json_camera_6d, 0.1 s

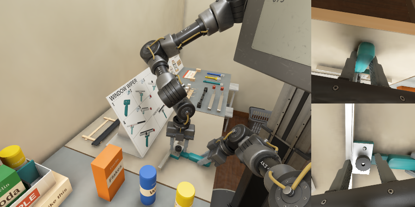R 99 193 781, -2 86 51, 98 11 -15, 46. L 193 234 745, -51 56 65, -48 44 -76, 25. Base. Camera 594, 2 -86 -51
{"right": {"position": [0.099, 0.193, 0.781], "rotation": [0.191, -0.493, 0.849, 0.981, 0.114, -0.154], "gripper": 0.046}, "left": {"position": [0.193, 0.234, 0.745], "rotation": [0.710, 0.702, -0.048, -0.485, 0.438, -0.757], "gripper": 0.025}, "base": [0.000, 0.000, 0.000]}

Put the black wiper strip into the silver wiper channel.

{"right": {"position": [0.099, 0.189, 0.777], "rotation": [0.190, -0.493, 0.849, 0.982, 0.114, -0.153], "gripper": 0.046}, "left": {"position": [0.193, 0.234, 0.745], "rotation": [0.710, 0.702, -0.048, -0.484, 0.438, -0.758], "gripper": 0.001}, "base": [0.000, 0.000, 0.000]}
